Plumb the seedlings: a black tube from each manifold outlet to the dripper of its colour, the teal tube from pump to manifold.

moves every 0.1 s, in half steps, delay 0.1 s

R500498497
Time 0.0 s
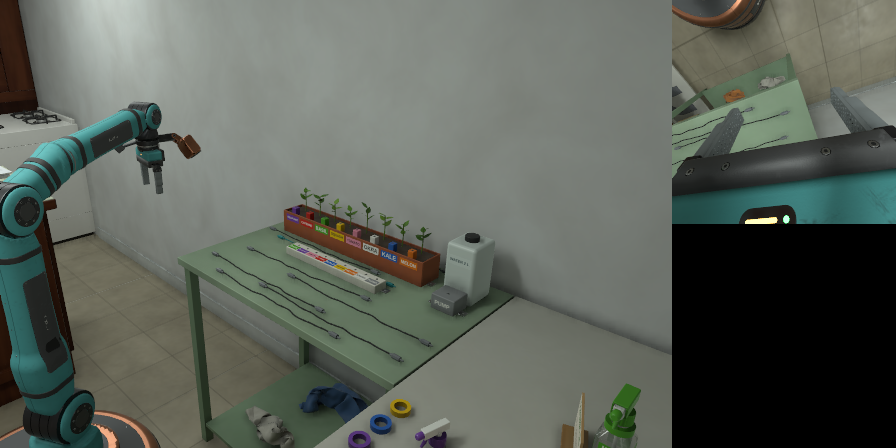C522 R354636656500600500439500579110

E505510
E519534
E538568
E557602
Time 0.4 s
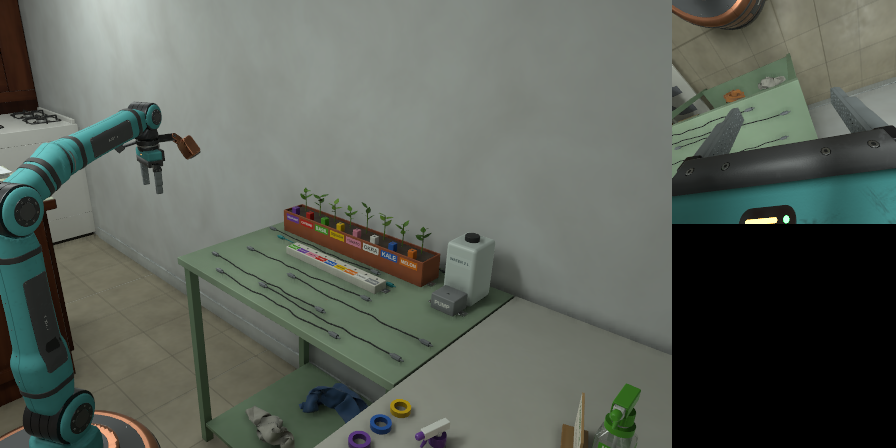C522 R354637656500600500439500579110

E570626
E574635
E570626
E556602
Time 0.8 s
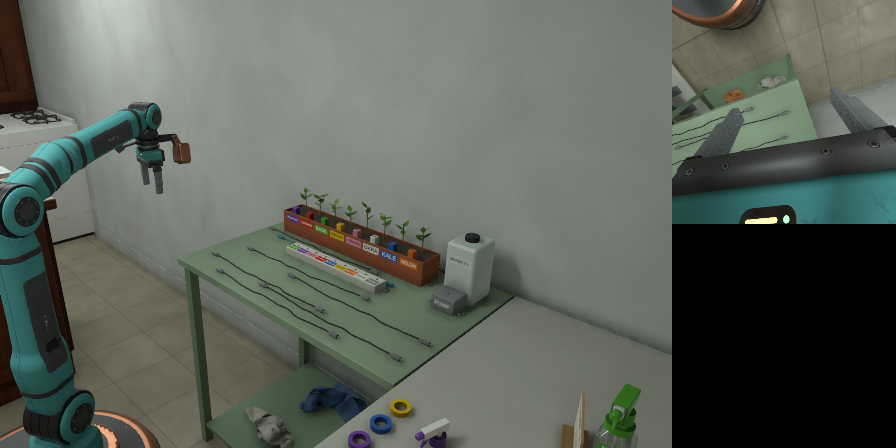C522 R354637656500600500439500579110

E537566
hold
hold
hold
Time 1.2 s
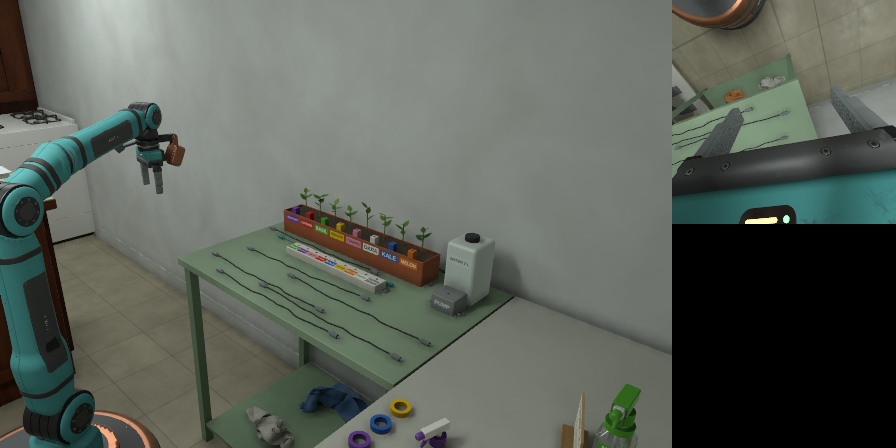C522 R354637656500600500439500579110

hold
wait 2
R513494487501500498495
R530492475504498495485
R554488456506498492500
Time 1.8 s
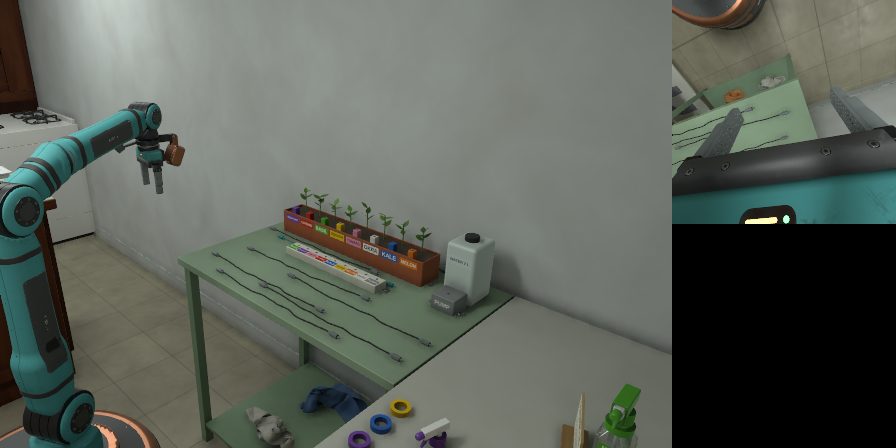C522 R354636656500600500439500579105

R574484444509496489486
R594480429512496484500
R605480423516494480487
R612478416519492477500
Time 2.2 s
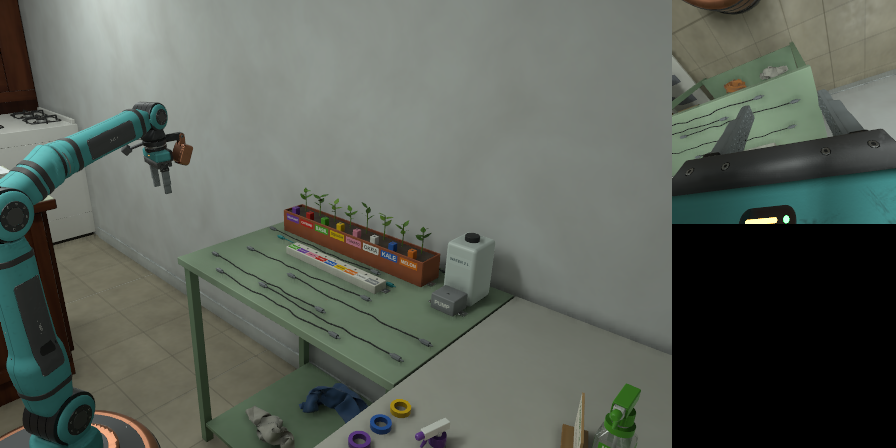C522 R367634647506600505437500578081

R613478417520492475486
R615478417521492476500
R615478417521492476487
R614478417520492478500
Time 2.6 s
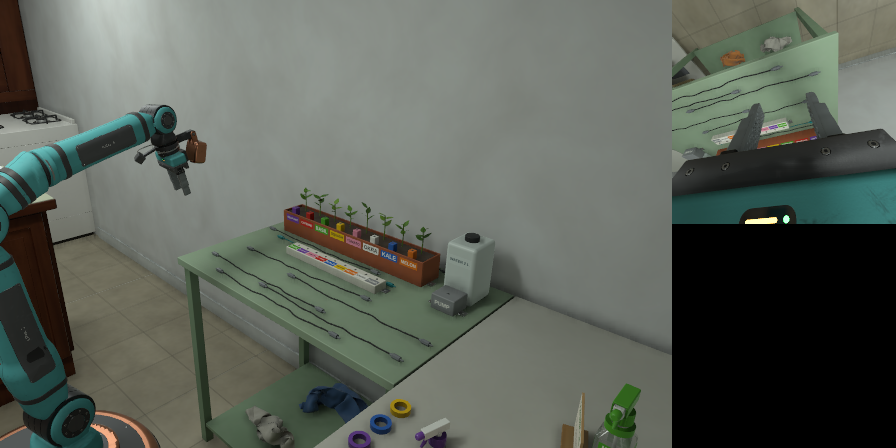C522 R387631633519597518433499575054

R611478418519492477490
R601480425515494481500
R587482434513496484496
R566486450508498489500
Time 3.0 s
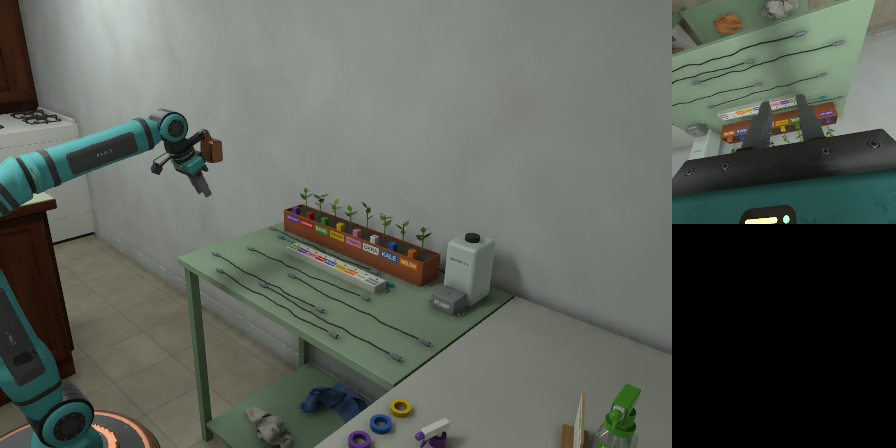C522 R407627618530591530429499571031

R547490465506498492500
R526494480
hold
hold
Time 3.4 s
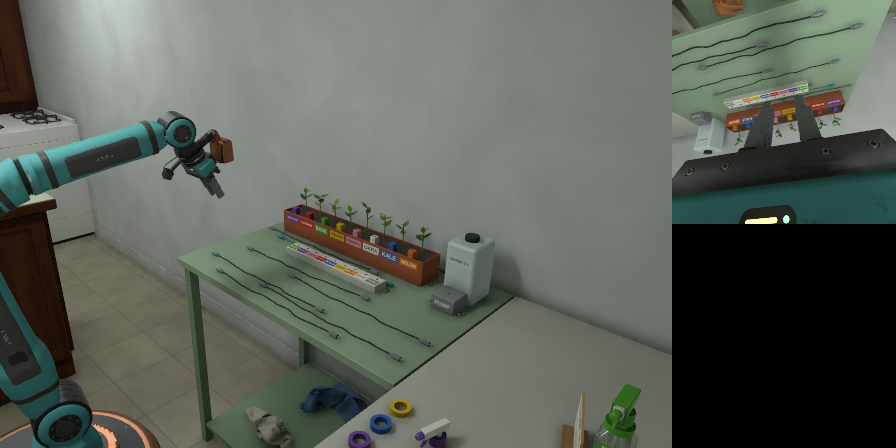C522 R417626611533588535428500570027

hold
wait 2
R496496499
hold
hold
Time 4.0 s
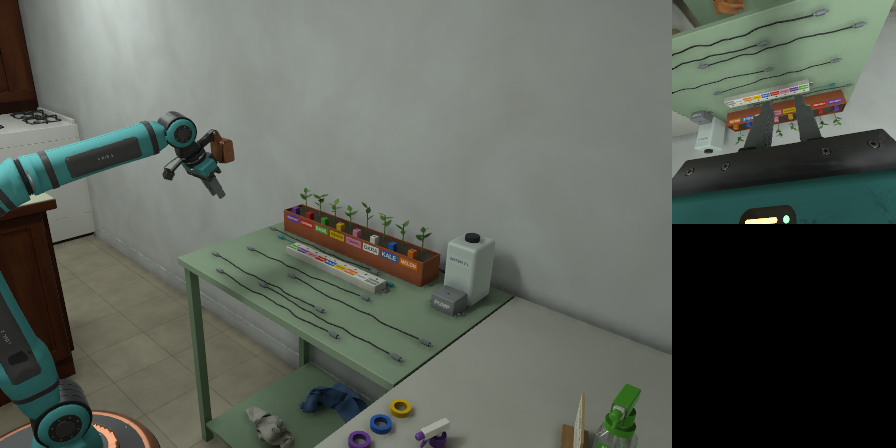C522 R417626611534588534428500570027

hold
hold
B506497500
B516492500
B528486500
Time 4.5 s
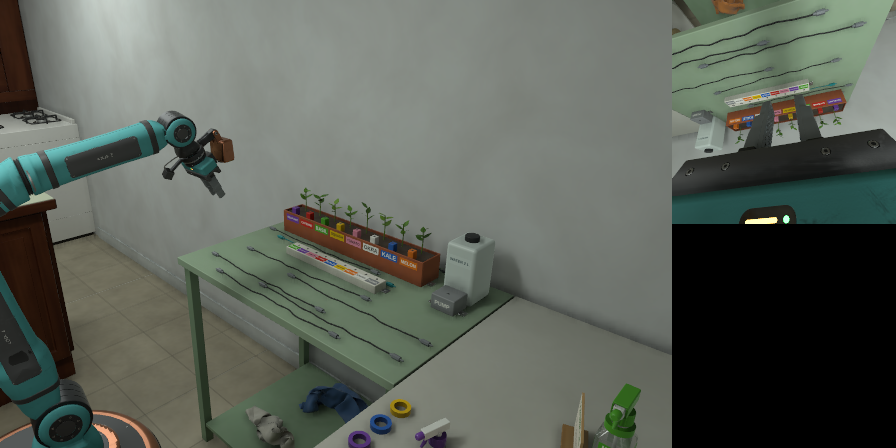C522 R418625611534587535428500570027

B539482500
B548477500
B555474500
B559471500
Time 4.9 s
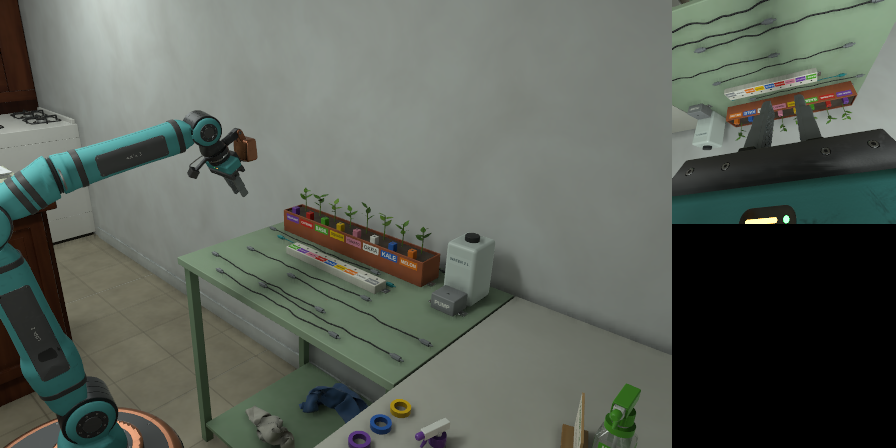C522 R436625615534588534428500570027

B561471500
B560471500
B557473500
B552475500
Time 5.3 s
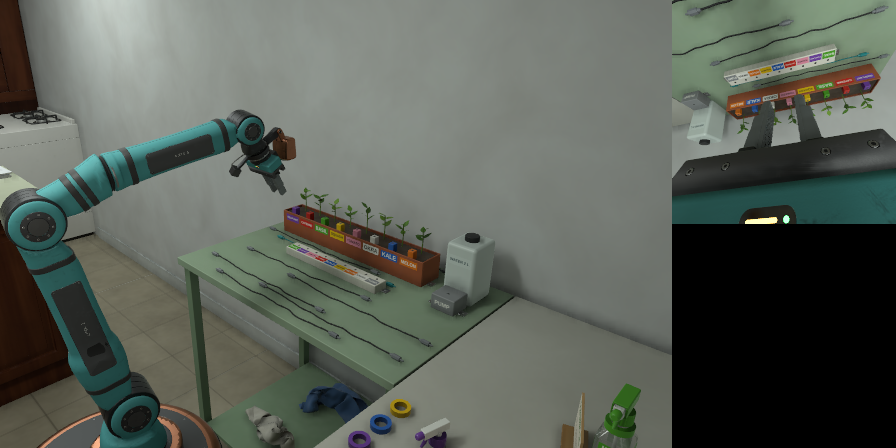C522 R464626621534588534428500570027

B544479500
B534484500
B523489500
B511495500
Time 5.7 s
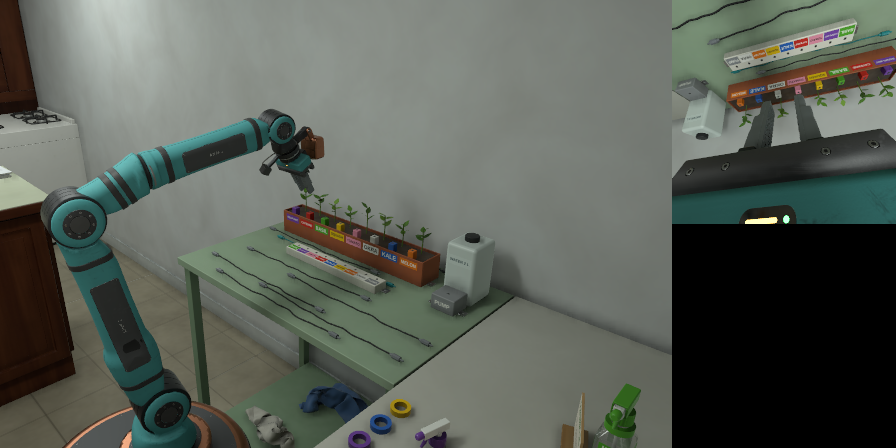C522 R482626625534588534428500570027

hold
hold
hold
hold
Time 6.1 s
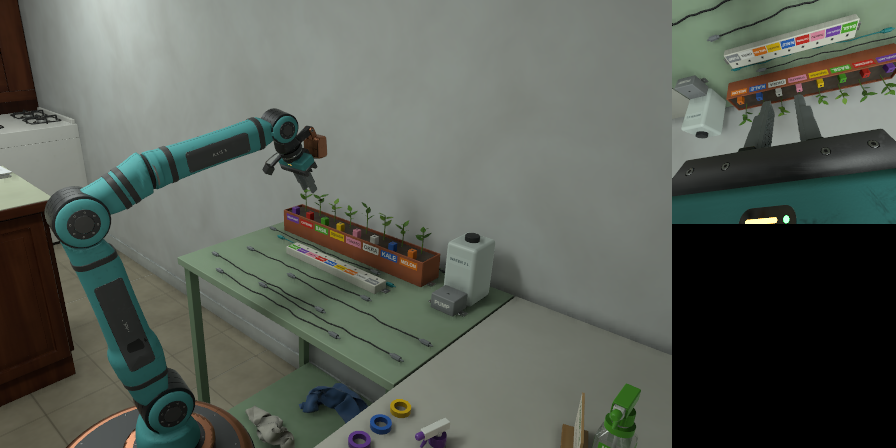C522 R483625625534587535428500570027

hold
hold
R507502516
R515508536
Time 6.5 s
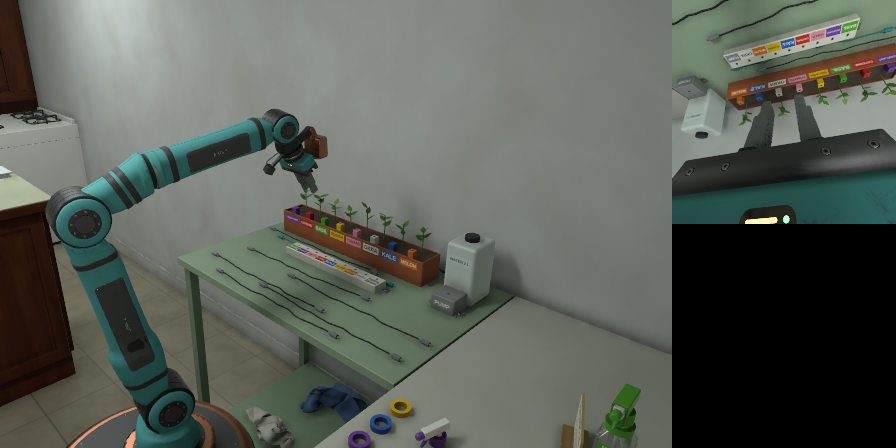C522 R483625625534588534428500570027

R529518567499500501500
R537524587
R548530609497500503500
R555534625497500503500
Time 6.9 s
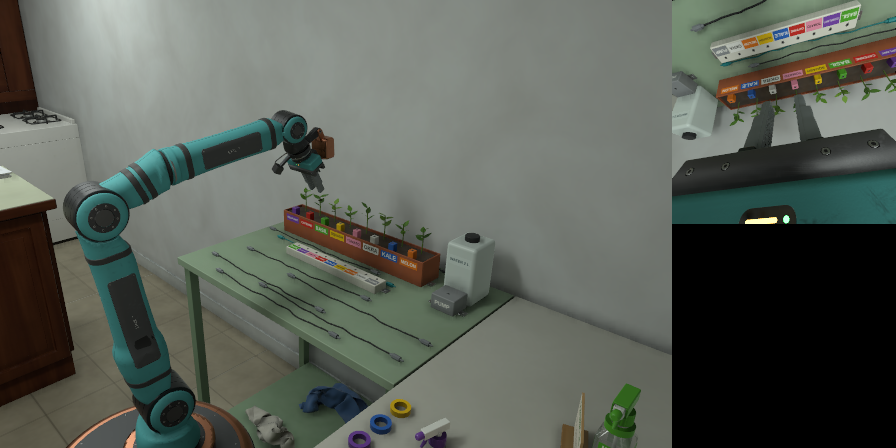C522 R489629638533588534429500570027

R559536632497500503500
R559536635497500503500
R560534635497498503500
R560536635499498504500
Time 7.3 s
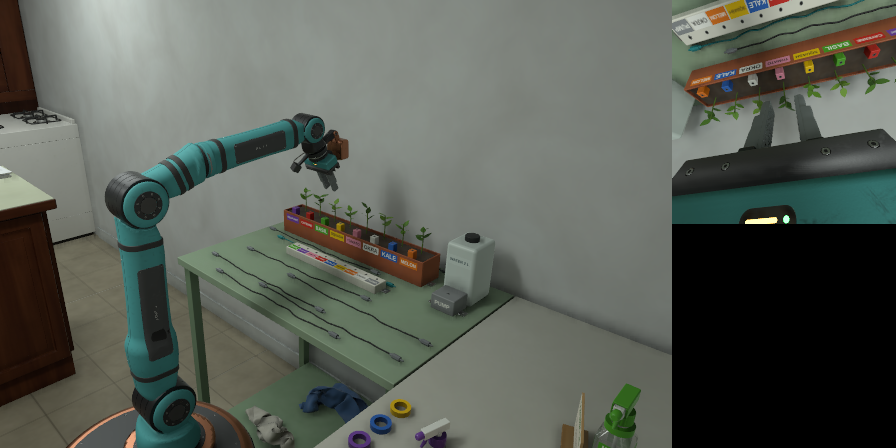C522 R500636662531590531429501570027

R561538636
R559536632499500501500
R552532620499500501500
R545526601499500501500
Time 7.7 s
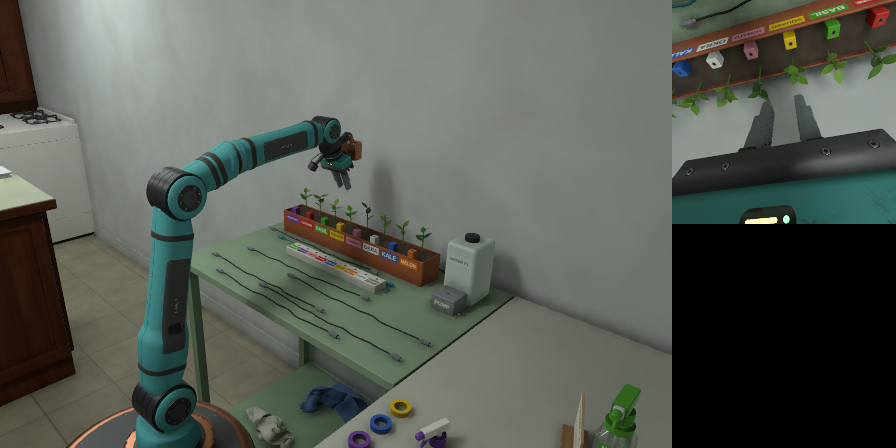C522 R511643687529591530428500570027

R534518575
R523512553500500500500
R512504527
hold
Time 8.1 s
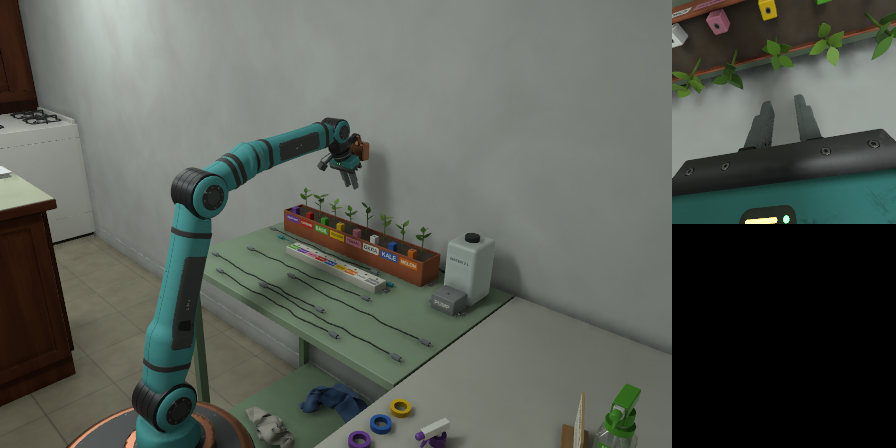C522 R517647701528591529428500570027

hold
R499498496
hold
hold
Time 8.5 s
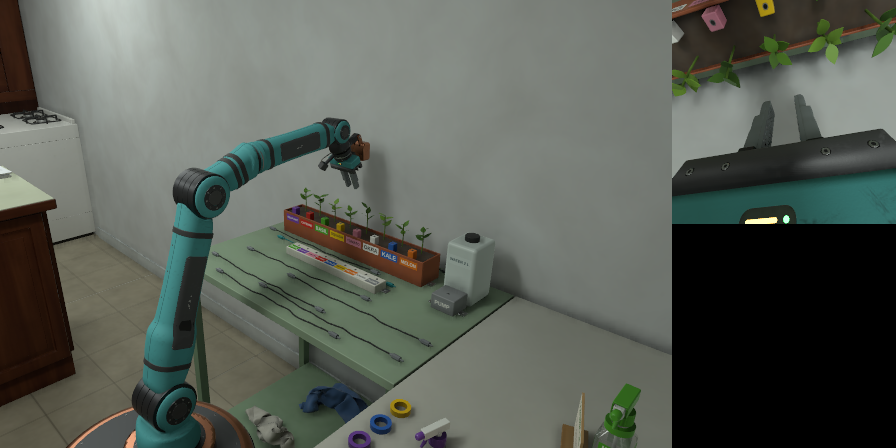C522 R518647701529591529428500570027

hold
R500496497
R501496496
hold
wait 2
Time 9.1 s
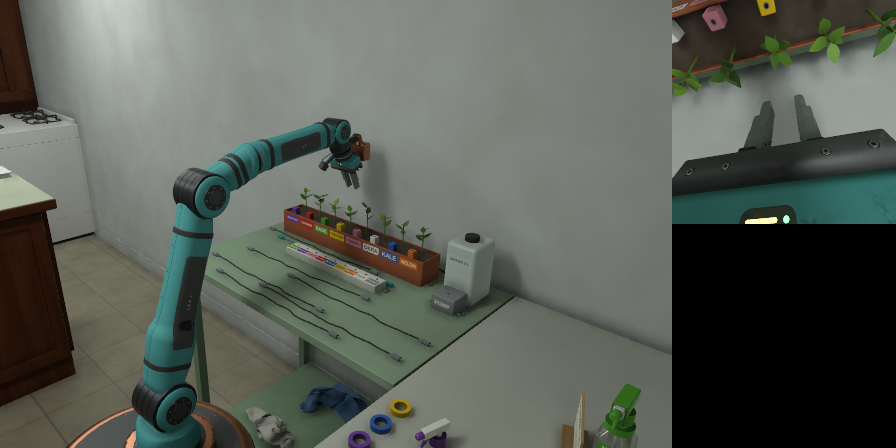C522 R518647701529591529428500570027

R492488486
R488478470
R487466440501506499500
R493462415503510497500
R501464387504518496500
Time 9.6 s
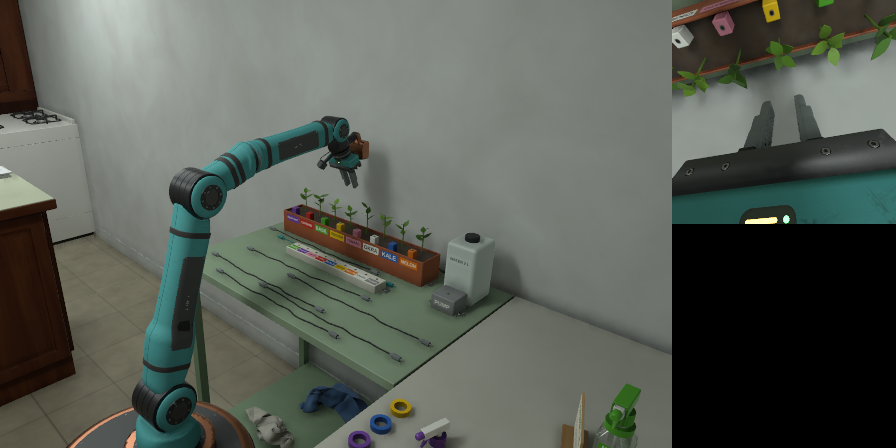C522 R516644697529591529429500570027

R510464367506524494500
R519466356507528493500
R525470353508530491500
R529474355506532489500
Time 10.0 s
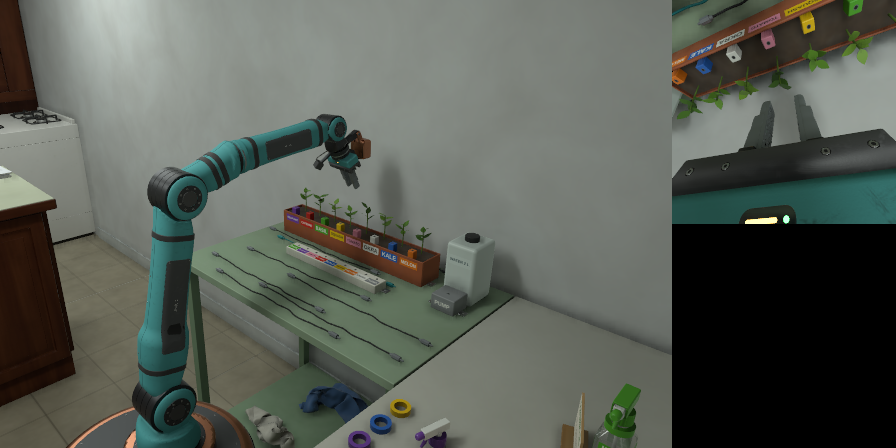C522 R518638675536589528439500579027

R529478354505534489504
R532478355504536486500
R534480357505538487513
R536480357504540487500
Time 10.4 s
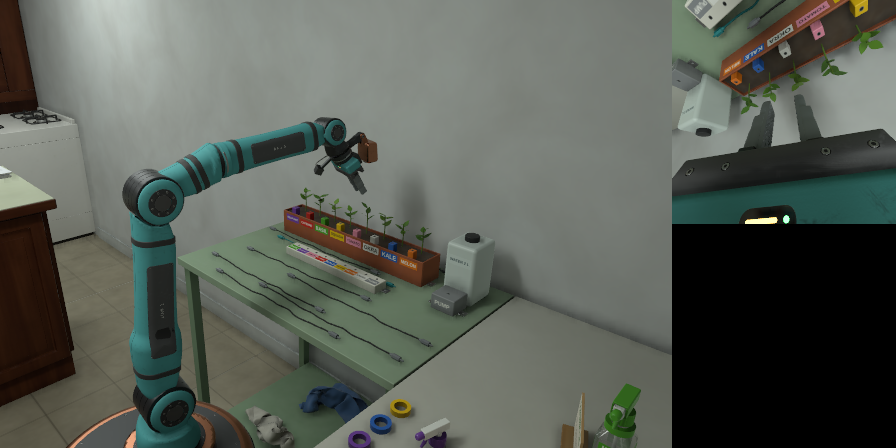C522 R523634648547585523456499590027

R538482358504540486522
R538484359501540485500
R539484359500540484516
R538484359499542484500
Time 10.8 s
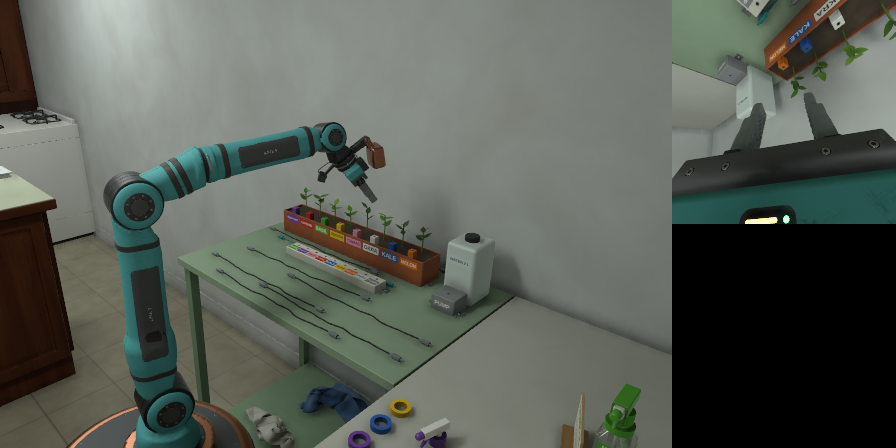C522 R530631623558580513479499598049

R539484360500542484509
R540486361499542484500
R542486361496542484508
R541486360495542484500
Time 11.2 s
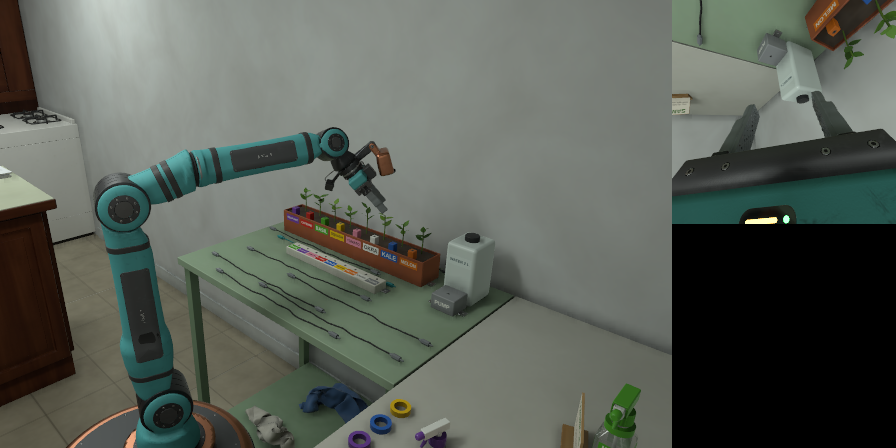C522 R537629597567574498505499600067

R543486358494542485509
R542486358495540485500
R544488360494540485509
R544488359494538487500
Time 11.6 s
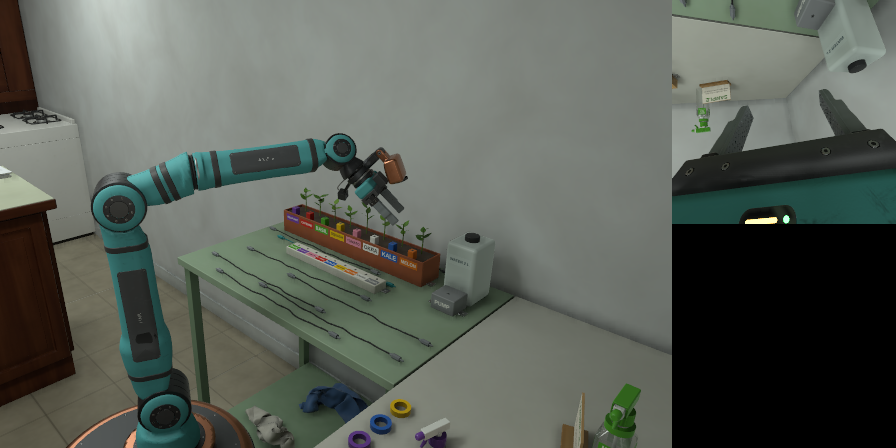C522 R545627572570568478530499595084

R545488359491538488509
R544488358491536489500
R544488358492536488504
R546488357491534489500
